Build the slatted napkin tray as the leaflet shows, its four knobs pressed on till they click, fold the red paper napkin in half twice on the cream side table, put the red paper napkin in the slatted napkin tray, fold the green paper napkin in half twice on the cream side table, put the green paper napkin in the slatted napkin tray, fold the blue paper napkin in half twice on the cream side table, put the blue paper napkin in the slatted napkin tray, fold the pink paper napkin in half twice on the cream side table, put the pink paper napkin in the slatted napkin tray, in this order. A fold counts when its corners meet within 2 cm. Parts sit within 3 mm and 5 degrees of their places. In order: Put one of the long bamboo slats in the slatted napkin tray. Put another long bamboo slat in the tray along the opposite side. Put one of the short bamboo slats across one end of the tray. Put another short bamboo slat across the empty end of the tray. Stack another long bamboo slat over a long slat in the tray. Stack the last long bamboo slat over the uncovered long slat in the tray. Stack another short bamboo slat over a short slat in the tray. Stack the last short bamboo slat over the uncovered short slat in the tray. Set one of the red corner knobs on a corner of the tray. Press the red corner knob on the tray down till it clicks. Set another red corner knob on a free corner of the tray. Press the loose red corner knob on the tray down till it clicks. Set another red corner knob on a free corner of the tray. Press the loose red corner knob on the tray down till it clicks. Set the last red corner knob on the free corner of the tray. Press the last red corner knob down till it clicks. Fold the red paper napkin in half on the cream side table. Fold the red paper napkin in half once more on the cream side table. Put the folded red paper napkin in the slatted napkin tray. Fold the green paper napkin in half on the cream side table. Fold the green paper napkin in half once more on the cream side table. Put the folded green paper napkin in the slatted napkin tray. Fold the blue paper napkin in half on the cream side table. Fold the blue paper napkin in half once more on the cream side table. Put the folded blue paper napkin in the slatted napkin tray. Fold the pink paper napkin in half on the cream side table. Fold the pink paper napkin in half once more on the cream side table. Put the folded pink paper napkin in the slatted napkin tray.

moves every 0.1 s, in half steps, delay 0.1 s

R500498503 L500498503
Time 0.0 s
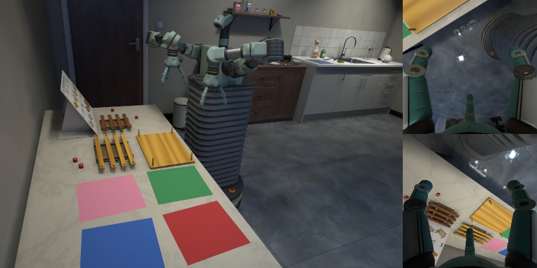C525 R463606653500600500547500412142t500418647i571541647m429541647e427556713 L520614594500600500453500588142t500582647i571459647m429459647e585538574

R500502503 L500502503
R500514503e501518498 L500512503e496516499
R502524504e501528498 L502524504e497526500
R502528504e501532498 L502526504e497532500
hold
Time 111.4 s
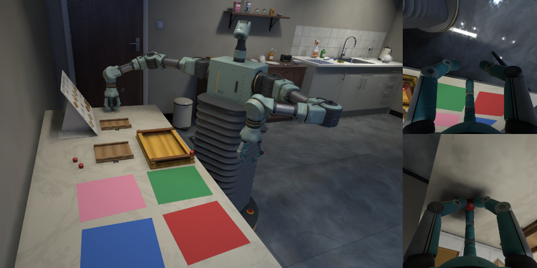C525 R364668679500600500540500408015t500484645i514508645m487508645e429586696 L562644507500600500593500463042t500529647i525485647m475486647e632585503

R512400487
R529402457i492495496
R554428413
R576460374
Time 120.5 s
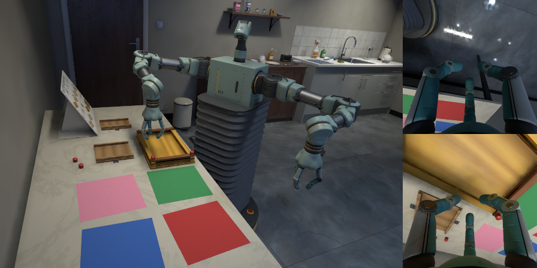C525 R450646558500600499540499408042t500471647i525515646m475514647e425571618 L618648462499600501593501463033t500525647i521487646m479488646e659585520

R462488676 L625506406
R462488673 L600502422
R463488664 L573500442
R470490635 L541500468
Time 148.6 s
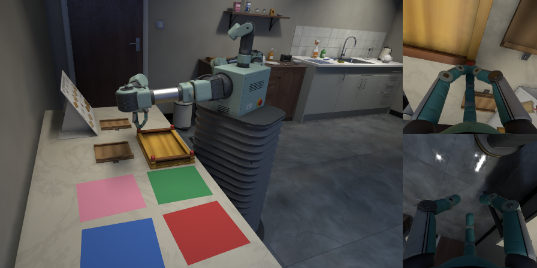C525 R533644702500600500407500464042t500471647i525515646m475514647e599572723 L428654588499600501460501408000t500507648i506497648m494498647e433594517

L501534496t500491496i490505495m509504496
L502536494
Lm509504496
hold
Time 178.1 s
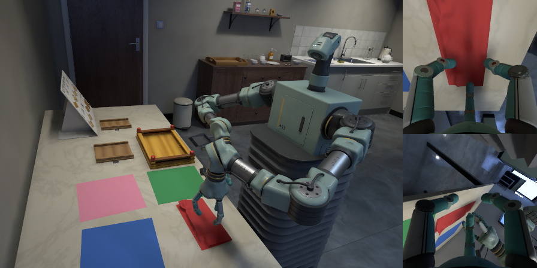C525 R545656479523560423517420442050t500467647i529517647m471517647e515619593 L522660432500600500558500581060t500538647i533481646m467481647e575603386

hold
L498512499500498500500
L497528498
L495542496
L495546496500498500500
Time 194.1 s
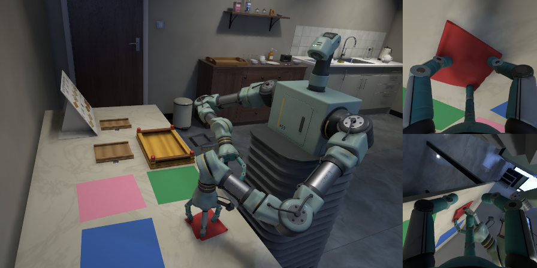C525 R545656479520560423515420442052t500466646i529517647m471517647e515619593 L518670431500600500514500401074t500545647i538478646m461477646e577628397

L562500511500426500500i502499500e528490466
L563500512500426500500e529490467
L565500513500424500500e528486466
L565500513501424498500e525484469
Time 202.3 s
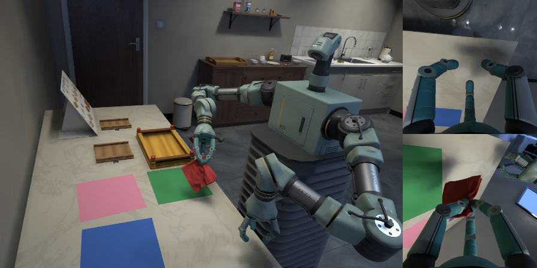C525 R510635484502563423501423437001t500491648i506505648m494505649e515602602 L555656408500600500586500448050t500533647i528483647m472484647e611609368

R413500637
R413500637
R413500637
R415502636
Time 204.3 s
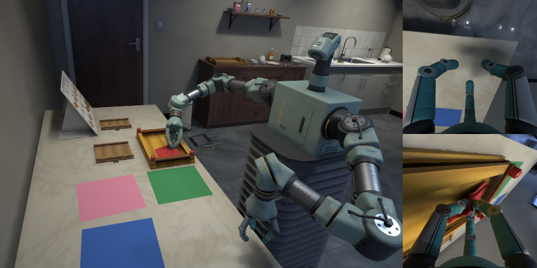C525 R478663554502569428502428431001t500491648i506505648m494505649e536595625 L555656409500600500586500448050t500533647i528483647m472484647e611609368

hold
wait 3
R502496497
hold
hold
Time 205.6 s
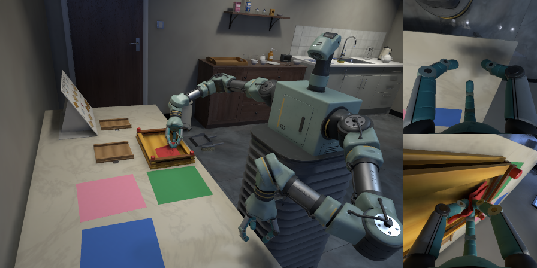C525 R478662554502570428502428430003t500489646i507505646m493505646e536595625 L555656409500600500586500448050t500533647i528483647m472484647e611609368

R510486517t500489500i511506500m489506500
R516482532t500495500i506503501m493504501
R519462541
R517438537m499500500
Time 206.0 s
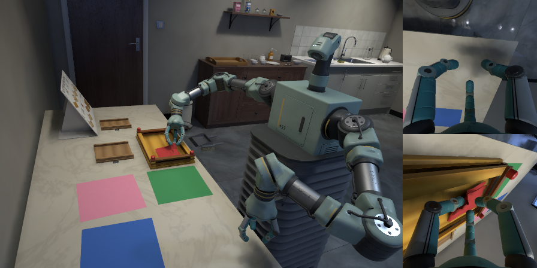C525 R480660558502570428502428430025t500480646i517510647m483510646e538592627 L555656409500600500586500448050t500533647i528483647m472484647e611609368

R513424527
R510428513t500496500i504502500m496502500
R510454483507500500500t500487500i511507500m489506500
R512482450517500500500
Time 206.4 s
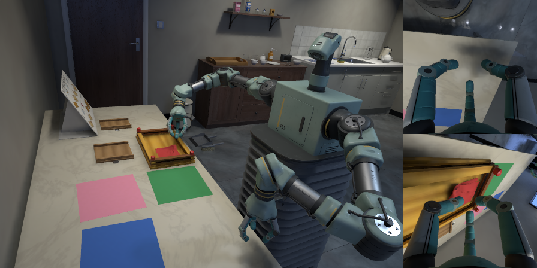C525 R481649561502570429502429430033t500475646i521512647m479512646e542586630 L555656409500600500586500448050t500533647i528483647m472484647e611609368

R520508403534498501500t500492500
R525520365546496502500
R530526335555496503500e395568413
R530528325559498504500
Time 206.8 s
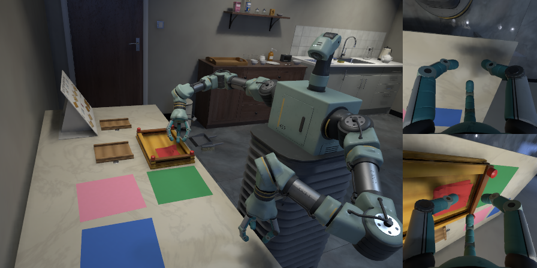C525 R485652542504584446504446416050t500467646i528517647m472516646e533593623 L555656409500600500586500448050t500533647i528483647m472484647e611610368

R529530320562500506500
R528528321562500506500
R528528324561500505500
R527528336558500506500
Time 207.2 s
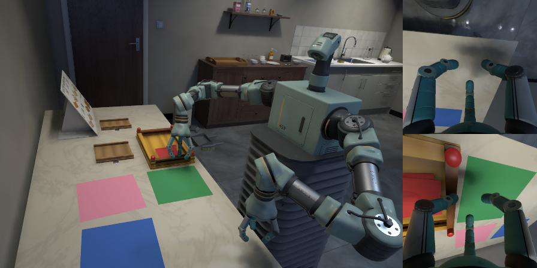C525 R489658514502598478506478403050t500467646i528517647m471516646e510602594 L555656408500600500586500448050t500533647i528483647m472484647e611609368

R524530371545500503500
R517528413530500503500
R511520458516500502500
R506510485
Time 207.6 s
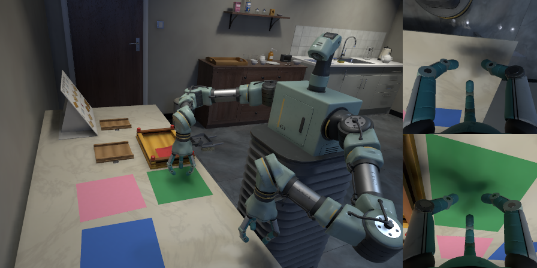C525 R492663496500600500506500400050t500467646i528517647m471516646e500601567 L555656408500600500586500448050t500533647i528483647m472484647e611609368

hold
hold
hold
hold
hold
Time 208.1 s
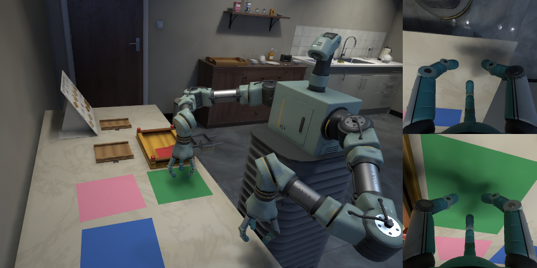C525 R492663496500600500506500400050t500467646i528517647m471516646e500601566 L555656408500600500586500448050t500533647i528483647m472484647e611609368

hold
R502498504
hold
hold
hold
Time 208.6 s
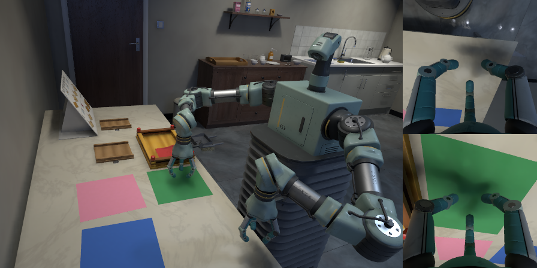C525 R492663496500600500506500400050t500467646i528517647m471516646e500602566 L555656408500600500586500448050t500533647i528483647m472484647e611609368

R502514501
R502528501
R502538501
R502536501
hold
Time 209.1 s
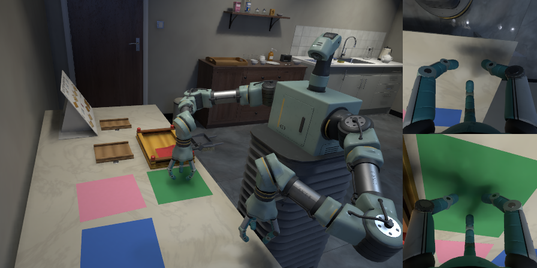C525 R492668496500600500506500400050t500467646i528517647m471516646e500605566 L555656408500600500586500448050t500533647i528483647m472484647e611609368

R502510501
hold
hold
Rm500501500
R503500500i501500500
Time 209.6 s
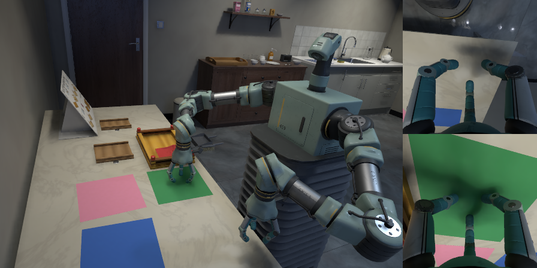C525 R492670496500600500507500400050t500467646i528516646m472516646e501606566 L555656408500600500586500448050t500533647i528483647m472484647e611609368

R513500490
R525500476
R546500454500498500500
R562500439m499501501
R575500426
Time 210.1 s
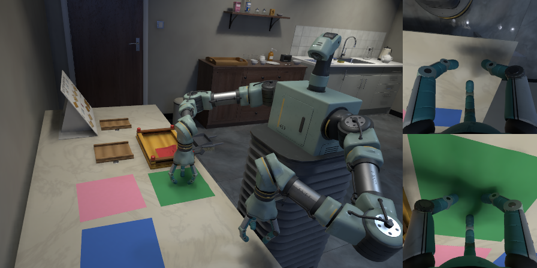C525 R497670490500600500507500400049t500467646i528516646m472516646e500606561 L555656408500600500586500448050t500533647i528483647m472484647e611609368

R580500422500498500500
R582500419i501501501
R582500419500496500500
R582500419e510510403
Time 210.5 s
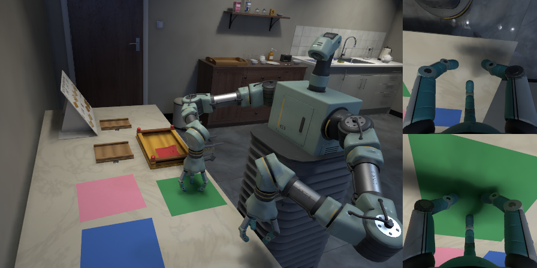C525 R510670477499600500508500400050t500467646i528516646m471516647e499606547 L555656408500600500586500448050t500533647i528483647m472484647e611609368

R581500421e514510404
R580500422i502502501e519512404
R575500426501498498500
R564500438
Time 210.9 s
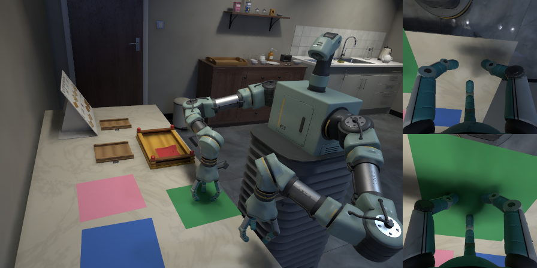C525 R521670466500600500509500400050t500467646i528516647m471516647e502607531 L555656408500600500586500448050t500533647i528483647m472484647e611609368

R549500454m501501500
R530502473
R516498489 L501496506502502501500
R506480499i502502500 L503498512508506506500
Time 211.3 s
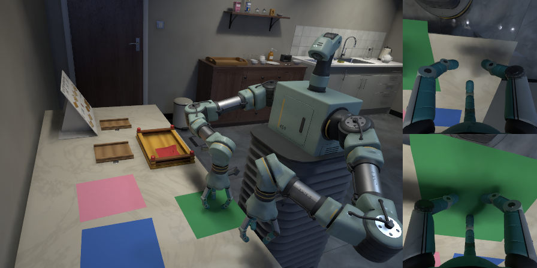C525 R528670458500600500510500400050t500467646i528516647m472517647e504607523 L555656408500600500586500448050t500533647i528483647m472484647e611609368

R504460508496498499500 L509500522516512512500
R508442526482496497500i501500500 L517504537531520523500
R516440549467492491500i499499500m500499500 L524506552542526531500
R522456581446488485500e486560676 L528508566552532541500
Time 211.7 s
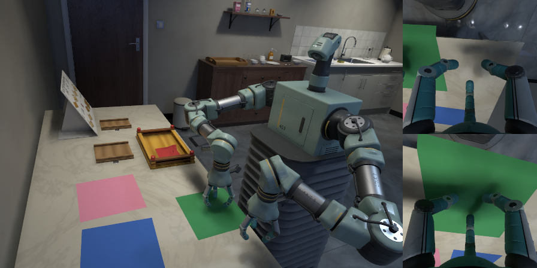C525 R529664459501600496511496401051t500467646i530518647m472517647e501604529 L556657412493599511581512443050t500533647i528483647m472484647e620615368

R530478604430486480500 L529508571554536548500
R532496621418484479500 L528510573555536553500e634574534
R533502624414486481500 L528512573553534556500e630574546
R532506618418488487500 L526518569548526556500e622578560
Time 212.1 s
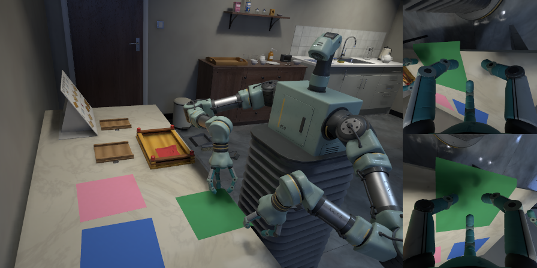C525 R534660474513590459516457411050t500467646i529517647m472517647e507621570 L560658424474586544561550438050t500533647i528483647m472484647e641627372

R530512607423494490500 L525524563542518554500
R522534578438508496500 L515544551530500544500
R511558546457524501500 L504564535517482530500
R504568518477532501500 L496570522508472516500
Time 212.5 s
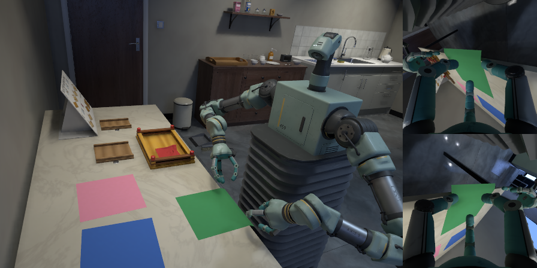C525 R539664490516564425513423438050t500467646i529517647m472516647e530629604 L563664436454563563537578450050t500533647i528483647m472484647e658639385

R502562501490530500500 L493560512505472506500
R501540496496522499500 L495538506502480501500
hold
hold
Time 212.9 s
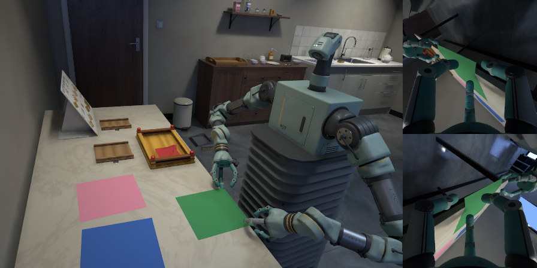C525 R538672490506560420504420440050t500467646i529517647m472516647e539636607 L562672437445560558541580457050t500533647i528483647m472484647e663646393

hold
hold
R504498488 L492498511e487516510
R507498473 L483498523
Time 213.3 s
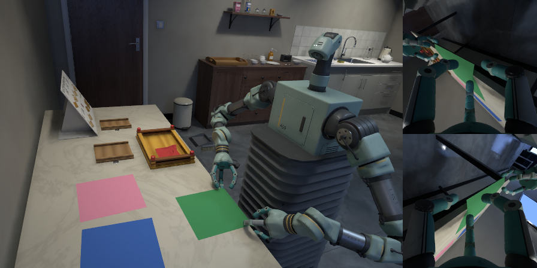C525 R538672489505560420504420440050t500467646i529517647m472516647e539636607 L561673437445560558542580457050t500533647i528483647m472484647e663646394

R513498460 L478498536
R515498456t500504500i496497500m504498500 L480498540t500495500i496502500m504502500
R515496466i495497500m505497500 L485496534t500494500i496503500
R511494478t500504500i495497500 L492494524t500494500i496503500m504503500
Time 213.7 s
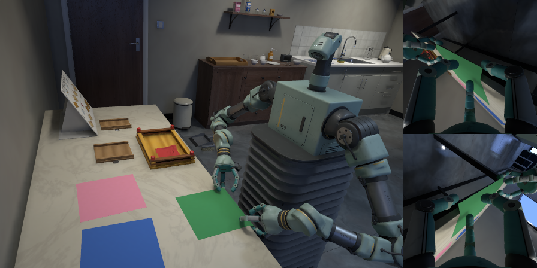C525 R540673483505560420504420440044t500470646i526515647m474515647e539642600 L558673443445560558542580457044t500529647i526485647m474485647e658651397

R508494489t500504500i495497500m505497500 L498494516t500494500i496503500m504503500
R508494493t500504500i495497500m505497500 L500494510t500494500i496502500m504503500
R508494493t500504500i495497500m505497500 L500494510t500494500i496502500m504502500
R508494493t500504501i495497500m505497500 L498494509t500494500i495502500m505502500
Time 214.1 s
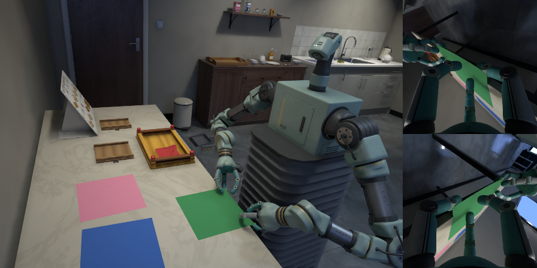C525 R541672481505560420504420440032t500475646i520512647m480512647e539644598 L557672445445560558542580457032t500522647i521488647m479488647e657652397

R506494495t500504501i495497500m505497500 L498494509t500494500i496503500m504502500
R505494496t500505500i495497500m505497500 L501494506t500494500i496503500m504503500
R504494501t500506500i495497500m505497500 L502494504t500494500i496503500m504503500
R503494502t500506500i495497500m505497500 L504494501t500494500i495502500m504503500
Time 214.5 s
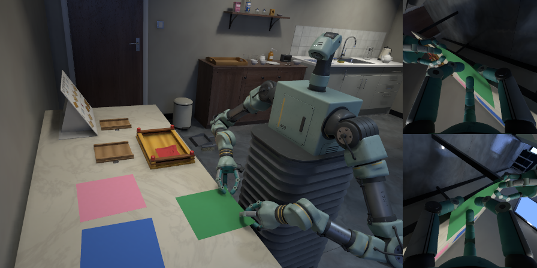C525 R542671480505560420504420440020t500480647i515509647m485509647e539644597 L557671446445560558542580457019t500515647i517491647m483491647e656652397

R502494504t500506500i495497500m505497500 L504494498t500494500i495502500m505502500
R499494504t500506500i495497500m505497500 L504494495t500494500i495503500m505502500
R498494506t500506499i495497499m505497499 L504494495t500494500i495503500m505502500
R498494506t500506499i494497499m505497499 L502494497t500494500i495503500m505503500
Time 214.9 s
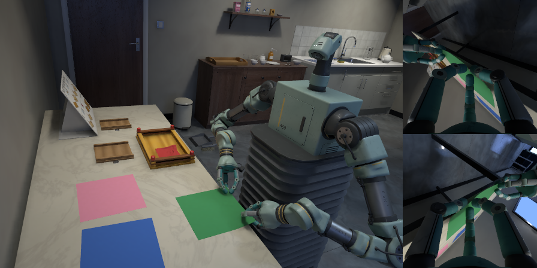C525 R542671481505560420504420440006t500488647i509505647m491505647e538644597 L557671445445560558542580457006t500507647i511494647m489493647e657652397

R498494506t500505500i495497500m505497500 L502494497t500494500i495503500m505503500
R499494504t500505500i496497500 L502494497t500494499i495503499m505503499
Rt500506499i495496499m505497499 Li493504499m506504499
Rt500504499i494496499m507495499 Lt500497498i497503498m507505498
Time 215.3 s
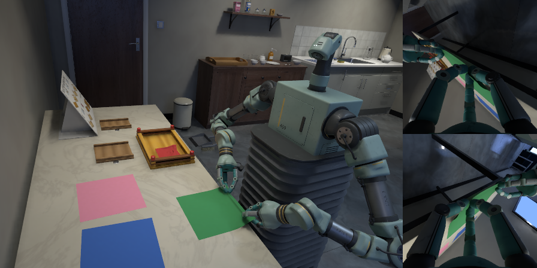C525 R542670481505560420504420440001t500490648i506504648m494505648e538643598 L558670445445560558542580457002t500505649i509493649m491494648e657651396

Rt500506497i493495496m506495496 Lt500495497i495504497m504503497
Rt500510495i489493493m510493493 Lt500490495i491506494m509506494
Rt500511495m511493493 Lt500488495i489507494m510506494
Lt500489495
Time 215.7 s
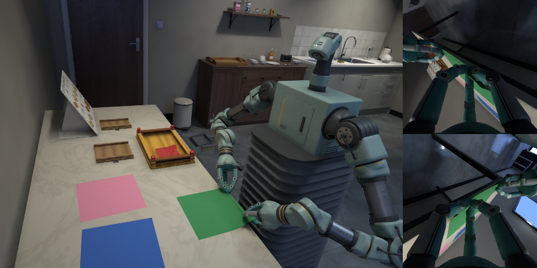C525 R541670481505560420504420440000t500491648i505504648m494505648e538643598 L558670445445560558542580457002t500504648i509493648m492494648e657651396

hold
hold
L503498500
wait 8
R495486496505500486500 L494486501507500488500
R490474493510500473500 L488474499513500475500
R483462490515500459500 L480462493520500463500e423470443
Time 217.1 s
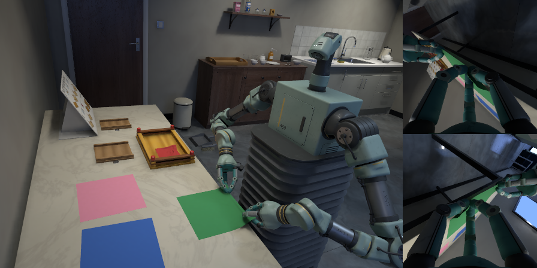C525 R541669481507560421501420439000t500491648i505504648m494505649e535642597 L557669445447561559544579458002t500504648i509492649m492493648e654649393

R478460489516500455500 L477460491524498458500
R474458488515500449500 L473456490529498454500
R471454486513502445500 L470454487530496453500
R465450484514504438500 L463450485535496449500
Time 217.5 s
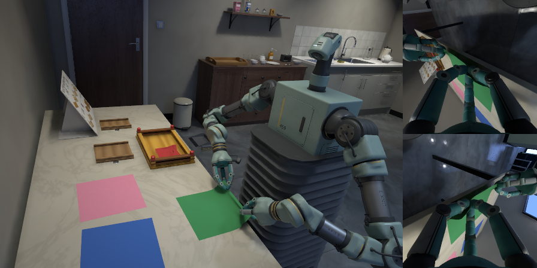C525 R538663479523563426481428433000t500491648i505504648m494505649e524634592 L554663443461563567563572469001t500504648i508493648m492493648e640643384

R457448481514508434500 L457448481539492447500
R449446478514512428500e458472459 L449448478543488442500
R443448476514516424500e465480457 L442448474545484439500
R439454472515520422500e472488454 L437454474548480436500
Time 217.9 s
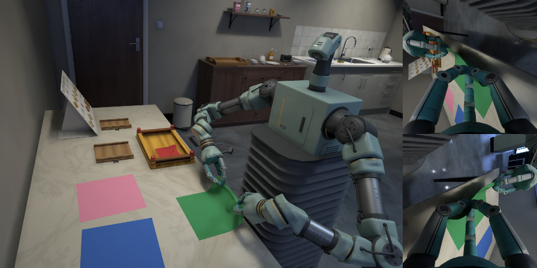C525 R531655476543557429454447429000t500491648i505504648m494505649e517628586 L547655440476557579583553487001t500504648i508493648m492493648e626636378

R434462471517524420500 L434462471549476434500
R433476470518530421500 L433476470547470433500
R433488470520534423500 L433490470543468432500
R434504471525536426500 L434504471537464433500
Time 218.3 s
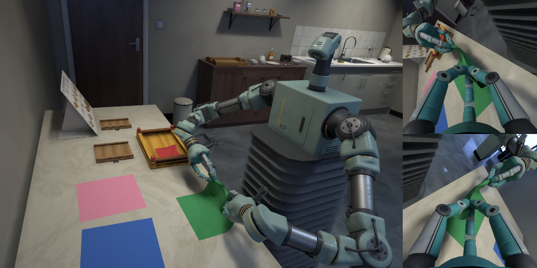C525 R520650471555541427427481434000t500491648i505504648m494505649e513627579 L536649436483541590598519510001t500504648i508492648m492493648e615632378

R437516474527536430500 L439516472532462434500
R442526477532536437500 L443526473525462436500m510508494
R450532480533536442500 L451532476521464438500
R456534482534534451500 L457536481516466442500
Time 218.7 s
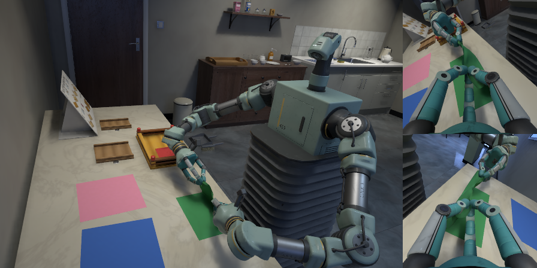C525 R509652466554531422416522451000t500491648i505504648m494505649e512627574 L525652431478532592593478530001t500504648i507492648m492493648e608631379

R462536484533532455500e498510476 L463536483512468444500
R468534486533528462500e497506478 L468534486506472448500
R474532488533526465500 L474532488503474452500
R479528492533524469500 L478528489500478456500
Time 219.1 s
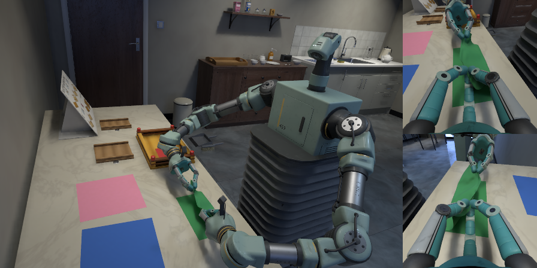C525 R503658464548534419419551473000t500491648i505504648m494505649e511628571 L518659428473534590575448542001t500504648i507492648m492493648e604630380

R482526494530520473500 L482524491500480460500
R488516496520514483500 L489516494499486472500
hold
R500500500504502498500
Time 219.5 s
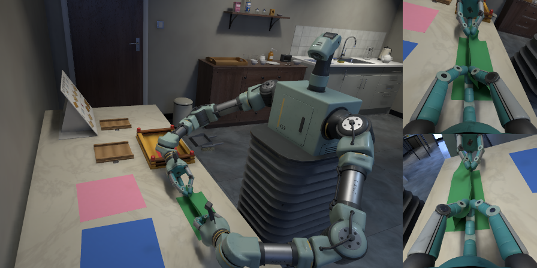C525 R499663462544540420425566491000t500491648i505504648m494505649e509626569 L515663426471540587557434549001t500504648i507492648m492493648e602628380

hold
hold
hold
hold
R494506498508504493500 L492506497498496489500
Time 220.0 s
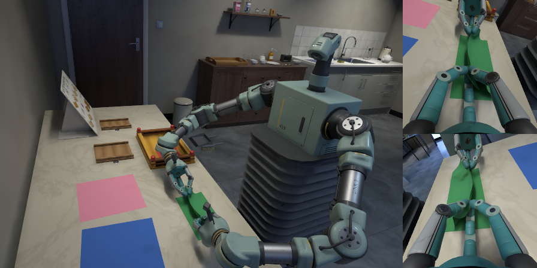C525 R499663462545540420426566492000t500491648i505504648m494505649e509626569 L515663426471540587556434550001t500504648i507492648m492493648e602628379

R486512495518508486500 L486512495499492477500
R484516495522512484500 L483516493499490472500
R487514498521510485500 L489514494498490476500m509508494
R493506500t500506496i495496496m506495495 L495506496497494483500t500496496i495507495m505506495
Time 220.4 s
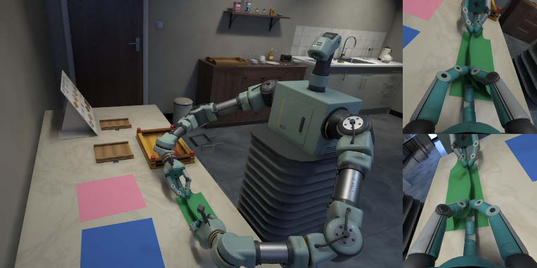C525 R497666462544545422431573503000t500491648i505504648m494505649e508624566 L513666425472545585544427553001t500504648i507492648m492493648e599627380

R500496500506502495500t500498498i503501498m498500497 L500496500t500505498i502503498m498502498
R502490501t500493498i509505499m492504498 L503490500t500512499i507500499m494499499
R502488504t500492499i510505499m491505499 L503490500t500512499i508498499m493498499
R497492515t500494500 L508492489m494497500
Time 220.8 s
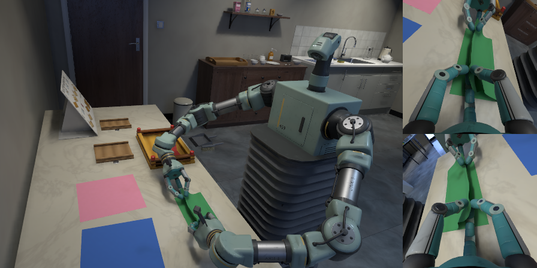C525 R496665462544546423433574505015t500484646i513507646m487508646e507623566 L513665424473546584542426554015t500516647i513492646m487493646e598626380

R490494527t500498500i504502500m496502500 L513494475t500503500i503498500
R482496549 L523494455
R474496565e509506532 L530494440e514500495
R470490575e511502538 L535492429e516502495
